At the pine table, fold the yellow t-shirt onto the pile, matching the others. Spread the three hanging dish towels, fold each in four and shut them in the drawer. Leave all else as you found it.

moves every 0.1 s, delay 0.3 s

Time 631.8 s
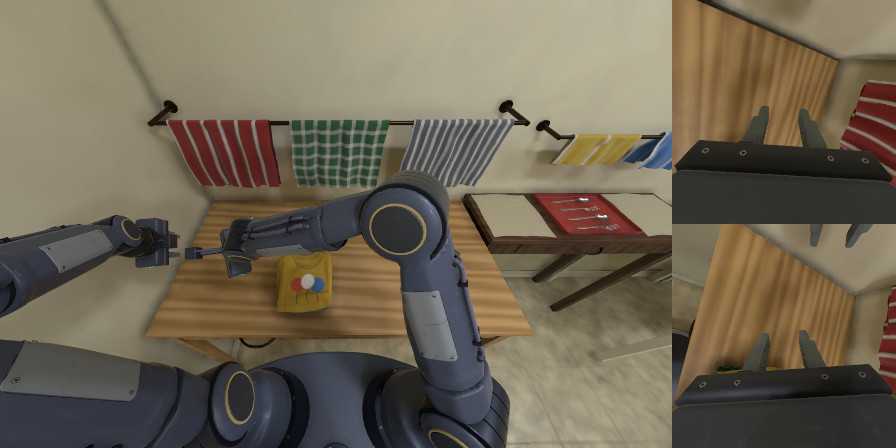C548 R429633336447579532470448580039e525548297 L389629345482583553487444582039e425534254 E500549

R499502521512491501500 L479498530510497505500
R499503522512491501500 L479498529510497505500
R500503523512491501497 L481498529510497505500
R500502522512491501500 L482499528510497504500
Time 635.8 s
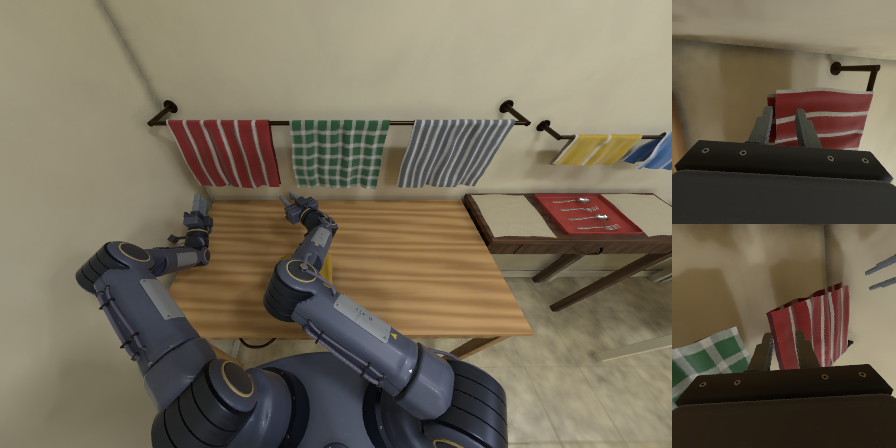C548 R456639409434503575425488435030e484599296 L374644410484467593506406468030e392601308 E500549

R489499512 L499499514506500501500
R494499505 L499498507
L501499502
hold
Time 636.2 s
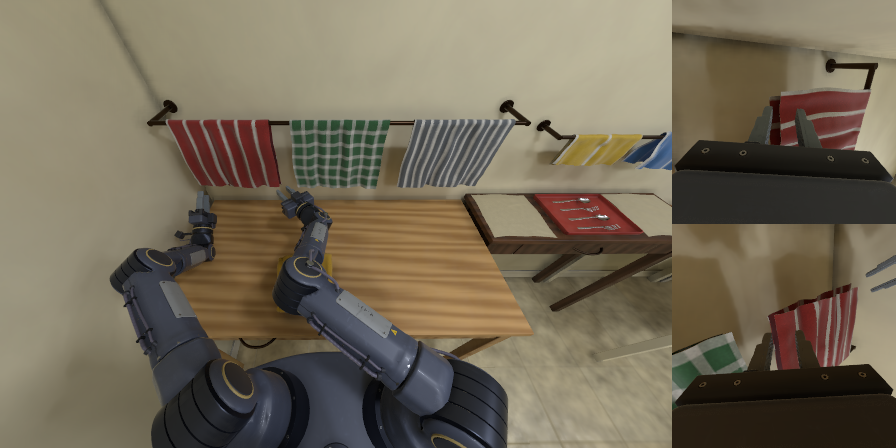C548 R452639417435500576424494435030e486604301 L373645418487454588506411455030e395614313 E500549

hold
R500499501 L501496500
R499499502 L501494501500500500504
R499499504 L501492502
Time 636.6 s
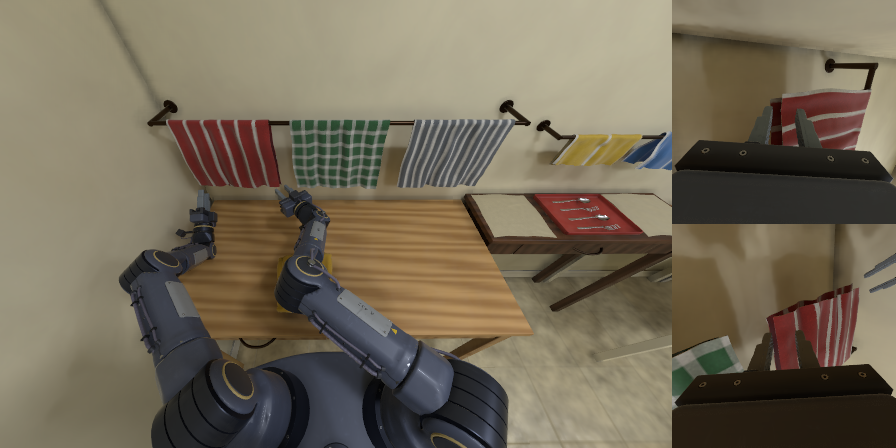C548 R450639418435500576424495435030e487604302 L373645419487453587507412453030e396617314 E500549

R499499505 L500492503500500500508
R497499506 L500491504
R496499506 L500491505
R496499507 L500491506
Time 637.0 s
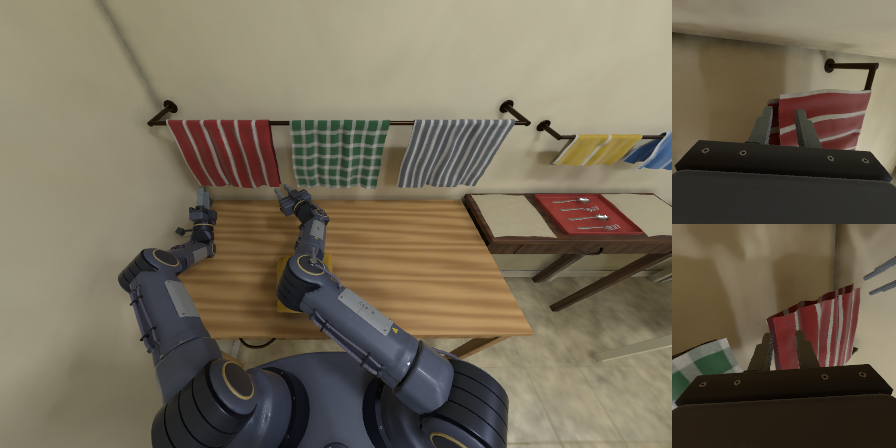C548 R449639420435500576424494435030e488605303 L373643420487453587507412453034e397616314 E500549

R496499507 L500492506
R495498507 L500492506
R495498507 L500492507
R495499506 L500493507
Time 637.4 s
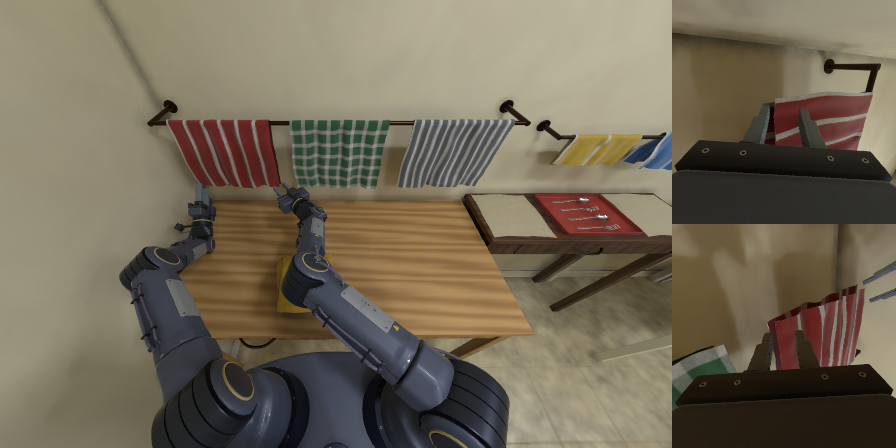C548 R448639423435500576424494435030e489607306 L372640423487453587507412453038e397615315 E500549

R494499506 L500494508
R495499506 L500495507
R496499505 L501496506
R497499503 L501496505
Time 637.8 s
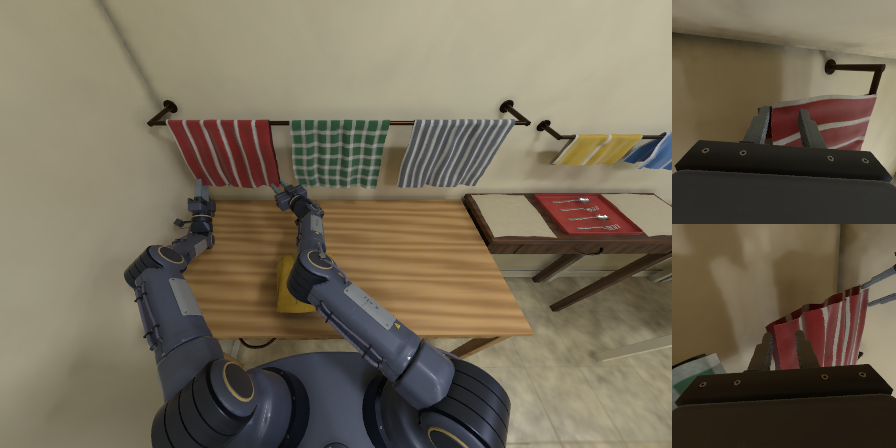C548 R445639426435500576424494435030e491609308 L372638426487453587507412453038e399616316 E500549

R498498502 L500497503
L501498501
hold
R501499498
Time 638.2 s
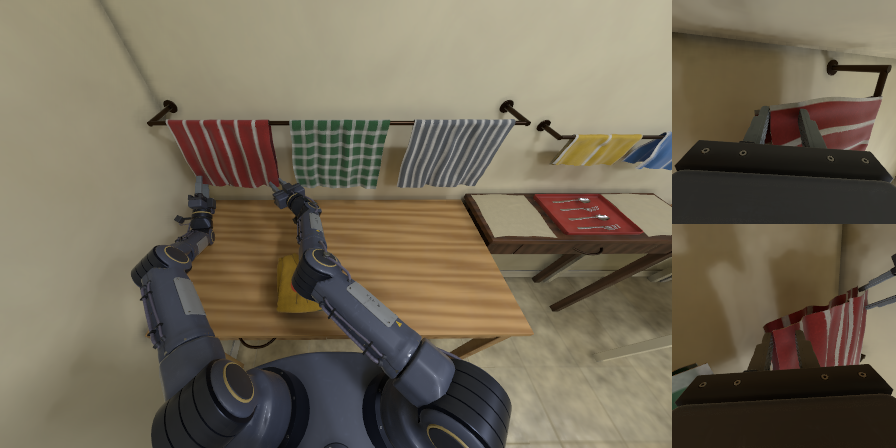C548 R443639428435500576424494435030e494611311 L371636429487453587507412453038e401618318 E500549

hold
hold
hold
L501498498
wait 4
R502499499501500500494 L501498498500500500493
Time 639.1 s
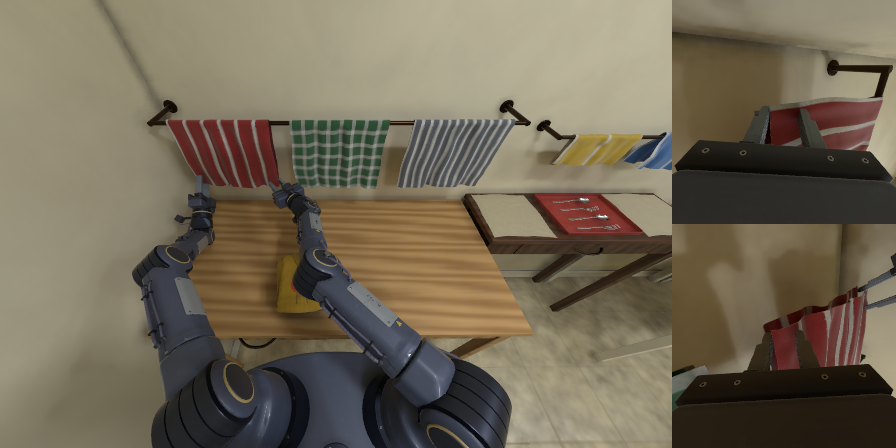C548 R442639429435500576424494435030e494611311 L371636429487453587507412453038e401618318 E500549

hold
hold
L502498499500500500504
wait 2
R501498498500500500496 L501499498500500500494
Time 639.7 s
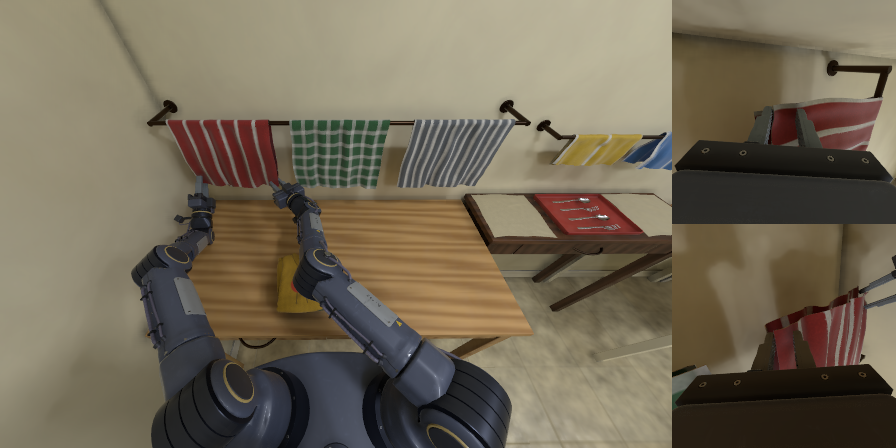C548 R442639429435500576424495435024e494611311 L371636429487453587507412453031e401618318 E500549

L501498499
hold
R501499499
hold
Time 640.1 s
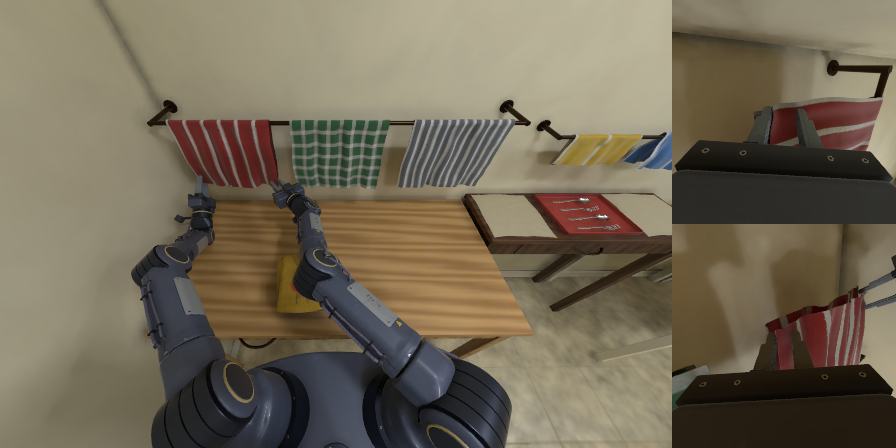C548 R442639429435500576424495435020e494611311 L371636429487453587506412454032e401617318 E500549

R501499499500500500494 L501498498500500500494
L501498499
L501497499
L502498499
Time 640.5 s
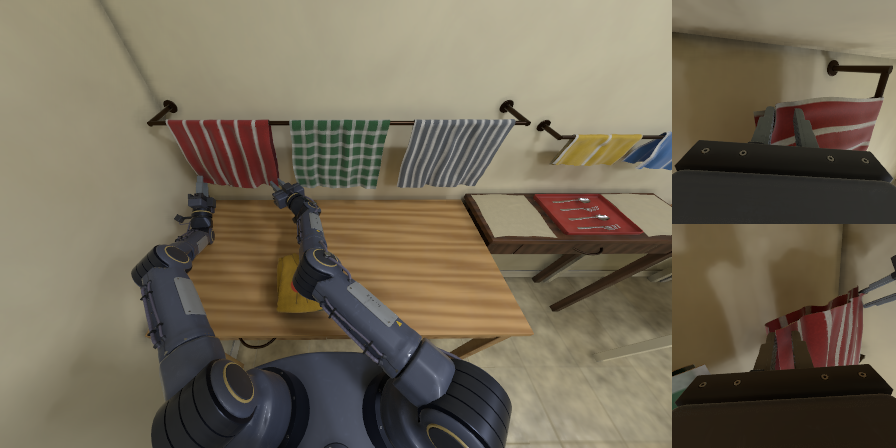C548 R442639429435500576424495435014e494611311 L371636430487453587506412454020e401617318 E500549

R502499498500500500496 L502498498501500501492
L501498499
R501499499 L501498499500500500500
hold
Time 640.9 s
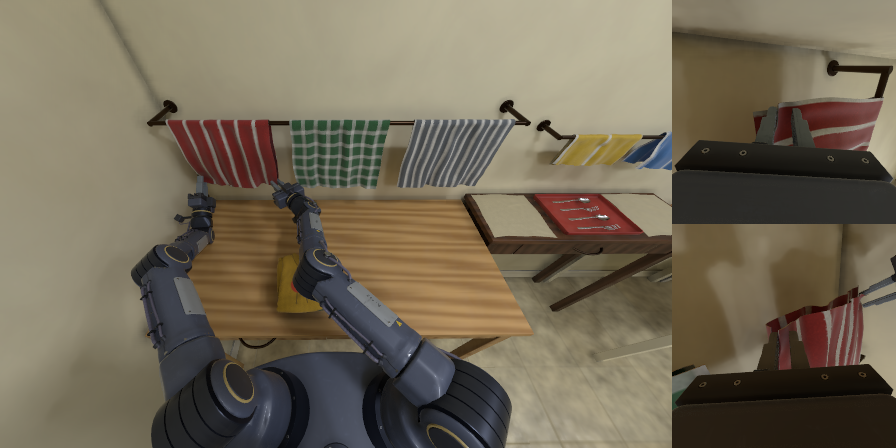C548 R442639429435500576424495435009e494611311 L371636430487453587506412454013e401617318 E500549

hold
hold
R501498498500500501497 L501498499500500500496
hold
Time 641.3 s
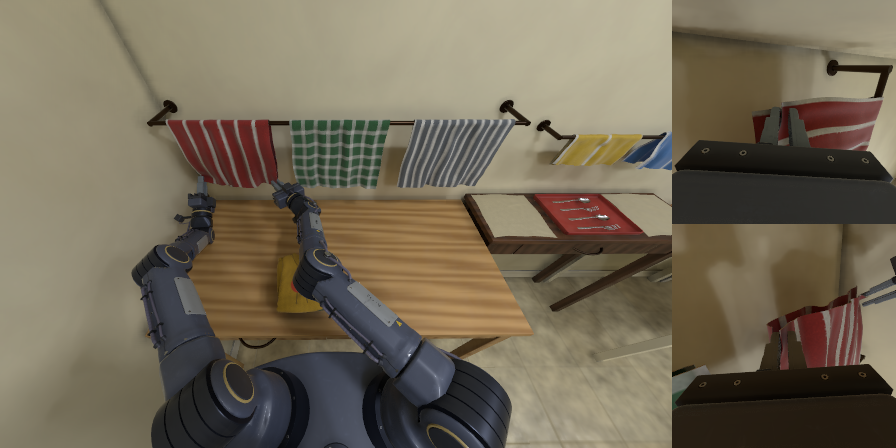C548 R442639429435500576424495435009e494611311 L371636430487453587506412453012e401617318 E500549

L501497499
hold
hold
R501499499500500500505
R501499499500500500495 L502498499500500500495
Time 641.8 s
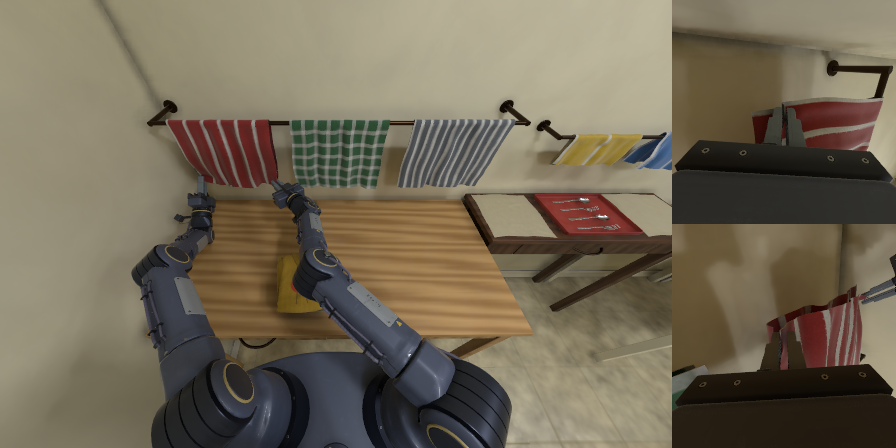C548 R442639429435500576424494435003e494611311 L371635430487453587506412454005e401617318 E500549

hold
hold
hold
hold
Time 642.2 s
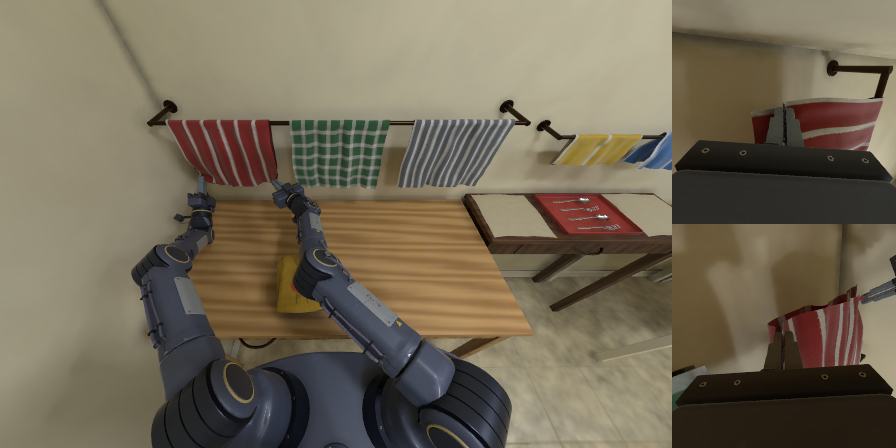C548 R442639429435500576424494435003e494611311 L371635430487453587506412454002e401617318 E500549

hold
hold
L501497499
hold
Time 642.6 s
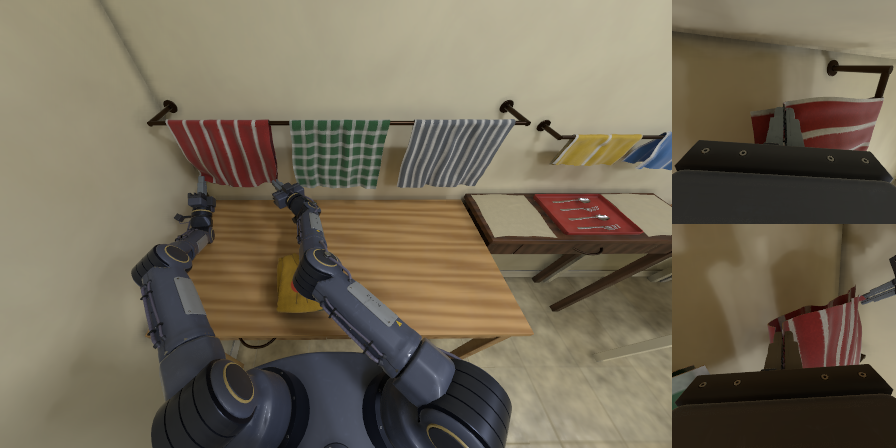C548 R442639429435500576424494435002e494611311 L371635430487453587506412454002e401617318 E500549

hold
hold
hold
hold
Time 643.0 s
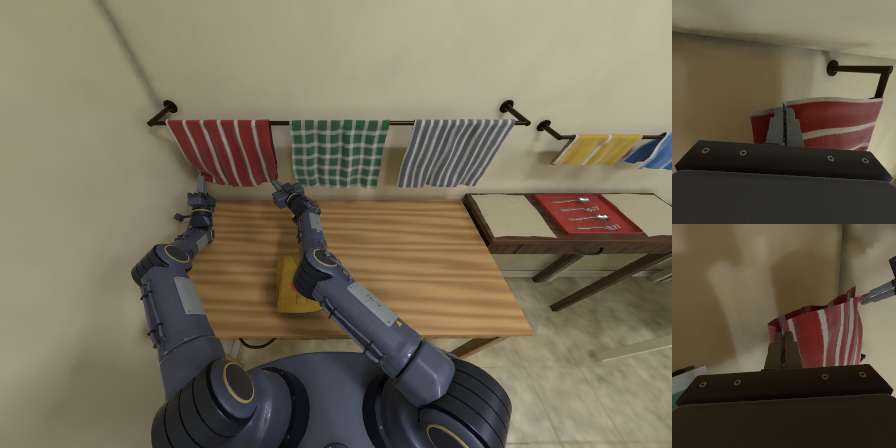C548 R442639429435500576424494435002e494611311 L371635430487453587506412454002e401617318 E500549

hold
R502498498
hold
hold
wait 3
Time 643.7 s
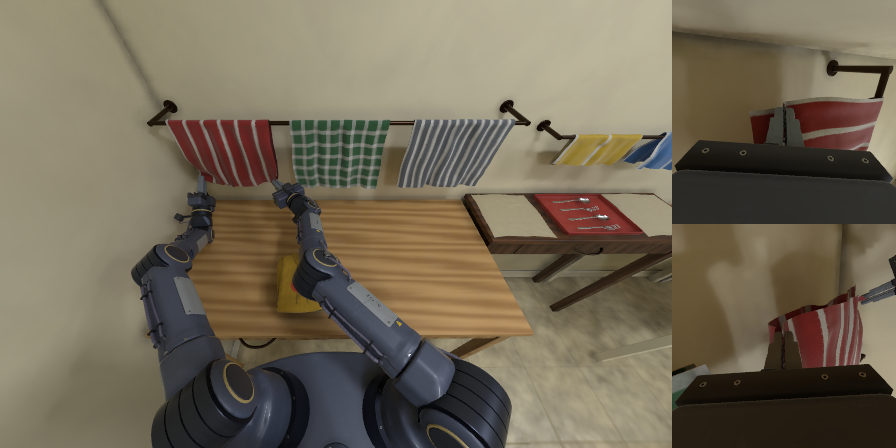C548 R442639428435500576424494435002e494611311 L371635430487453587506412454002e401617318 E500549

R501498497499501501500 L501498496499499501500
R501497494497502503500 L501497493498498501500
R501495491495504505500 L501495490497496501500
R501493490493505507500 L501494488495496501500
R501492488492505508500 L502492486494495502500
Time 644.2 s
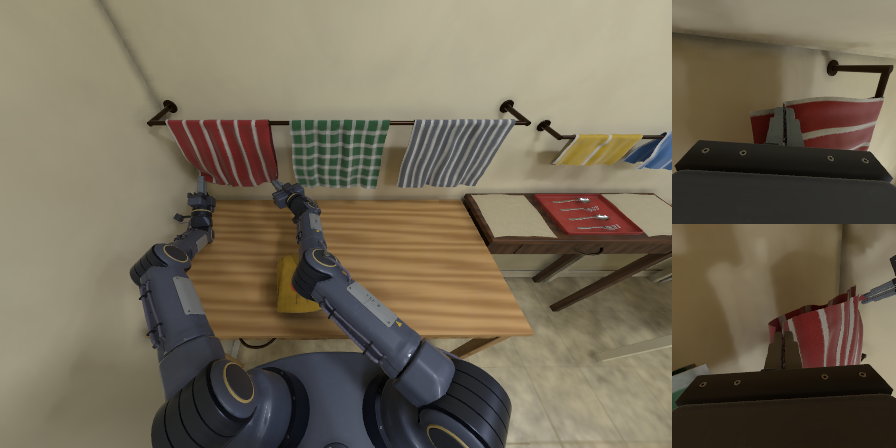C548 R442639428436500577424493436002e494611311 L371635429487454588507411455002e401616318 E500549

R502490486491506508500 L502490483494495502500
R502490485491507508500 L502490483494495502500
R501488485491507509500 L501489482493495502500
R501489484491506509500 L501489482493494502500
